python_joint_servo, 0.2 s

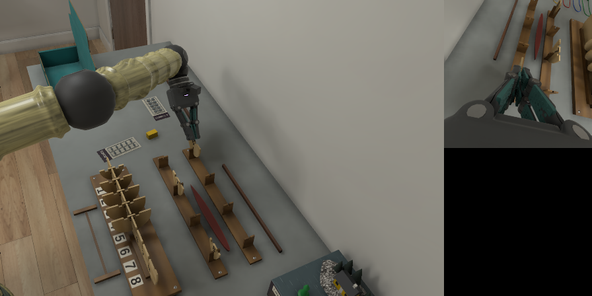R joints 102 14 54 63 92 101 143, 914 -200 100, -11 -65 -75, -98 18 0, 3. Torso joints 585. Camera 374 -966 948, 47 55 -69, 80 -59 8
arm.servo_j([1.786, 0.239, 0.945, 1.106, 1.599, 1.757, 2.502])
arm.gripper.move(0.003)
torso.move(0.585)

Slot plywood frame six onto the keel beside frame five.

arm.servo_j([1.835, 0.251, 0.951, 1.130, 1.613, 1.785, 2.482])
arm.gripper.move(0.000)
